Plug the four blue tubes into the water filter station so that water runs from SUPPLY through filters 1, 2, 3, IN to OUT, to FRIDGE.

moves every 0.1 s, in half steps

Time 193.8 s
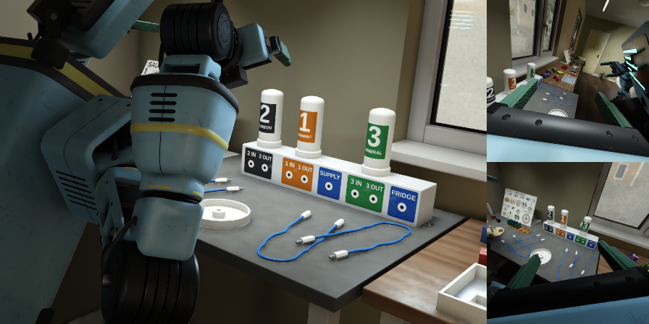C515 R508522474533529590591464478110e480576397 L444512589587507451451498413110e371580624

hold
hold
R503500503499500502500
R505502510499498504500e514498503
R509502518500498506500e527494509
R511504523499496510500e534492511
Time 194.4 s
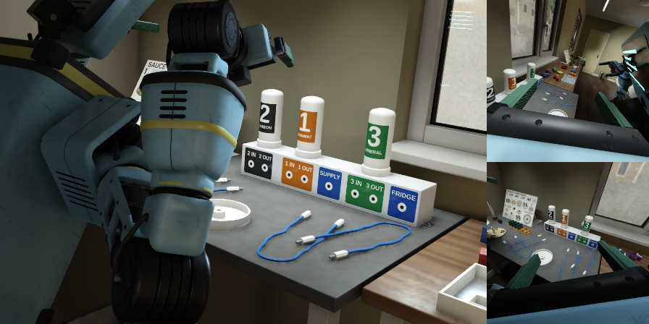C515 R509522476531530590592467479110e483576397 L444512589587507451451498413110e371580624

R513506530498496512500e536490512
R515506537496496513500e547482518
R516508546494494517500e556480523
R516510552494494519500e560478528
R515512558492496518500e563474533
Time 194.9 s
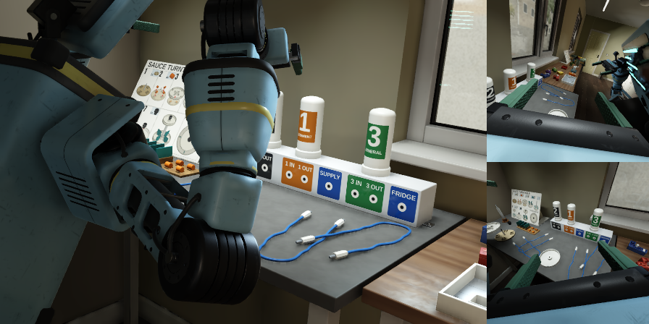C515 R514524488521539590597481486110e497571403 L444512589587507451451498413110e371580624

R512512565489496520500e567472539
R510516571489496522500e565468545
R506518576487498521500e565466551
R501520580485500520500e569464559
R496522583484500518500e565462566
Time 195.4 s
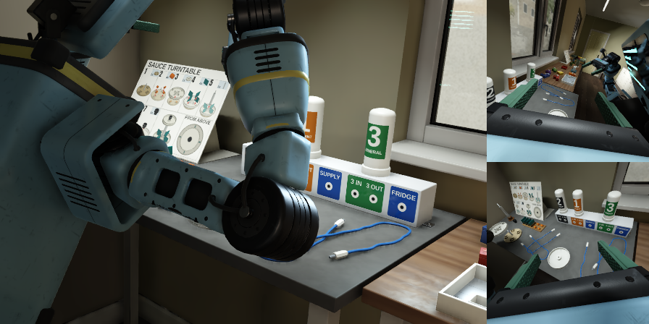C515 R515529509510554584599499489110e516562417 L444512589587507451451498413110e371580624

R491524585484500516500e559460570
R484526585482502515500
R480528584480504515500
R475530582479504512500e542456583
R472532579480506508500
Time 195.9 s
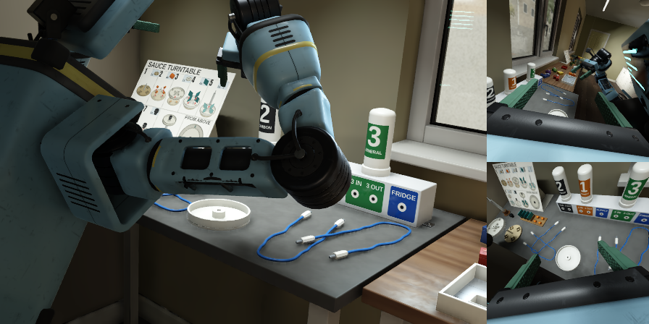C515 R510536533504570572598509485110e530550438 L444512589587507451451497413110e371580624

R467532573484508505500
R464536570484508503500
R466534565485506501500e515464583
R466534558485508501500e508464577
R464532551485508499500e505468573
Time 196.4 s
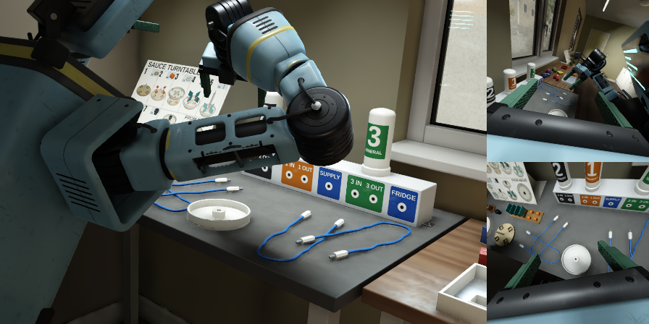C515 R502545549508579560597508476110e536540462 L444512589587507451451497413110e371580624

R466530546489508496500e499468565
R468528540491506497500
R470526532493506496500
R476524528495506496500
R480520523495504496500
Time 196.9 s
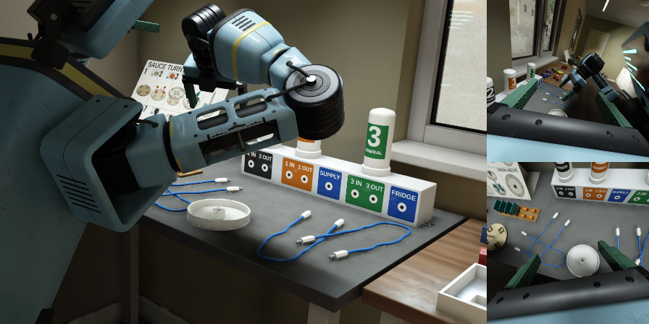C515 R494552560515584552595503469110e535533478 L444512589587507451451497413110e371580624

R484516518497504497500
R488512511498502499500
R492508506498502499500
hold
hold
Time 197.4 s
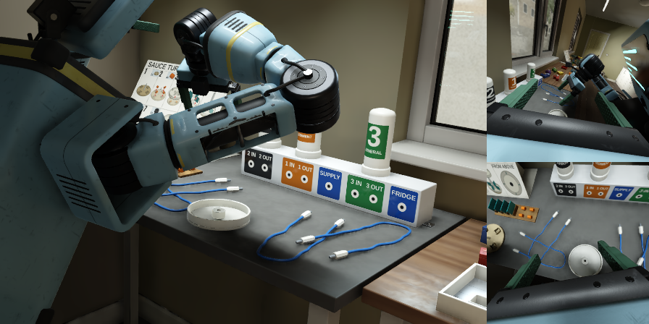C515 R491555563518585550594500467110e534532484 L444512589587507451451498413110e371580624

R499502504500500500460
R496514518500506500460e496490513
R495528534500516500460e492492537
R494542551500526500460e486494561
R489554564500530500460
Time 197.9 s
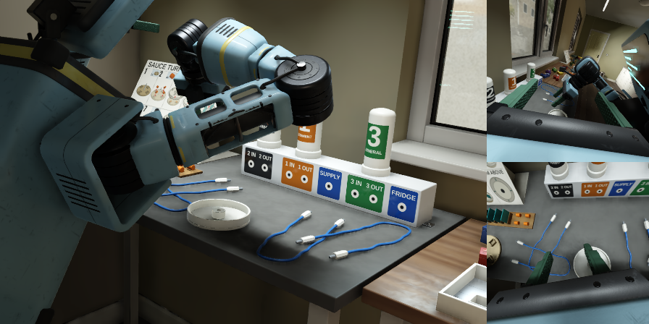C515 R490563572525585547588500453053e532530492 L444512589587507451451498413110e371580624

R489558570503534499472
R489558570503534499500
R487558570500534500500
R488560568500534500500
R488560568503534499500
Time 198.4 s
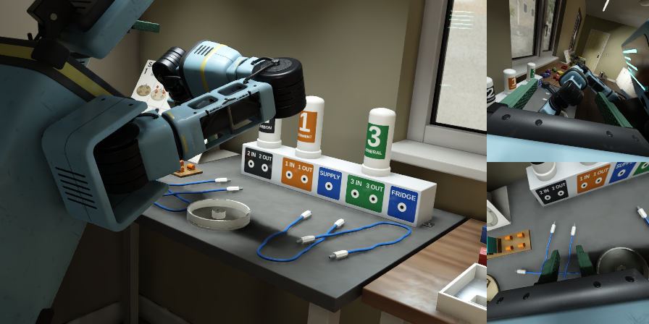C515 R487577589538584538571499429032e522533517 L444512589587507451451498413110e371580624

R487558570503534499500
R487558570500534500500
R488560568500534500500e440524573
R489558564501532498500e437528568
R489550559503530499500
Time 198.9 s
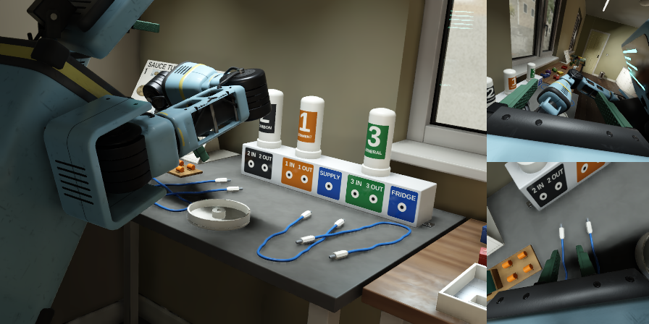C515 R484595610551583523542499409032e507541538 L444512589587507451451497413110e371580624

R491540546502524501500
R494526532500516500500
R497512516
hold
hold
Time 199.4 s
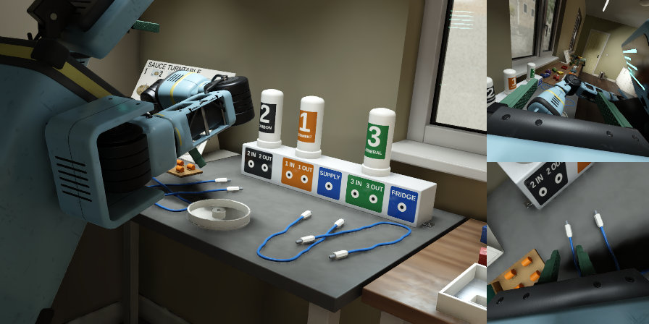C515 R483599616553583518532500405032e499546545 L444512589587507451451498413110e371580624

R518510502
R537522508
R551532511
R558534511
R547534509
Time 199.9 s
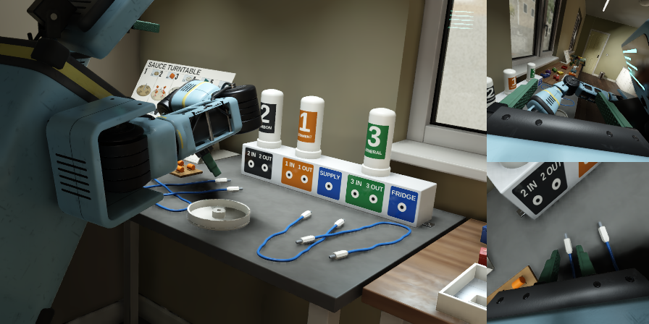C515 R495607618553583518532500405032e503549543 L444512589587507451451497413110e371580624

R531532508
R515526505
R506520502
R502510501
hold
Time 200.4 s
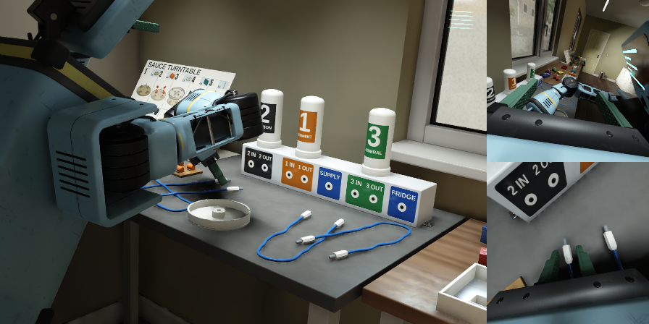C515 R498612619553583518533500405032e504553542 L444512589587507451451497413110e371580624

hold
R500502500
R500504500
hold
hold
R500504500500500500468
R500502500
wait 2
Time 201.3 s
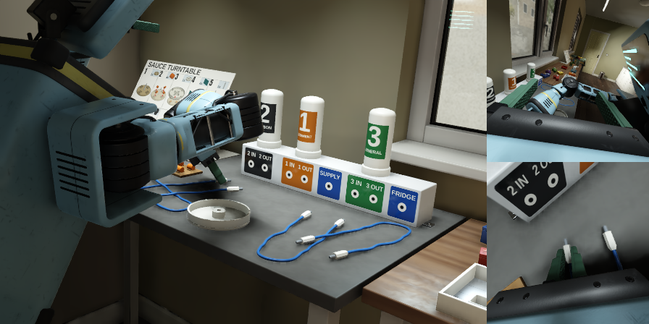C515 R498612619553583518532500405013e504553542 L444512589587507451451497413110e371580624

hold
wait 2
R502476501
R502450501500498500500
R504436501502486501500
R504440501500474500500
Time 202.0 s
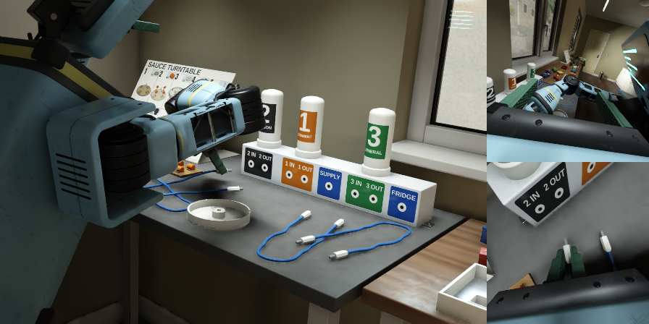C515 R498603619552583521537500407013e506549541 L444512589587507451451498413110e371580624

R506450500500468500500
R508464501501466498500
R516478503501464498500
R520492509500464500500e532496466
R530516523501468503500e525508477
